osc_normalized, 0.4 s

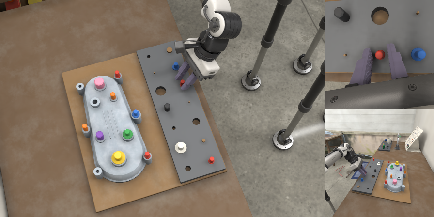R 637 117 42, 51 6 -86, 12 -99 0, 25. Base. Camera 885 650 1134, -14 -39 -91, -93 36 -1

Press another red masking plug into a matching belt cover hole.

[-0.001, 0.000, -0.003, 0.000, 0.000, 0.000, 0.99, 0.000, 0.000, 0.000]
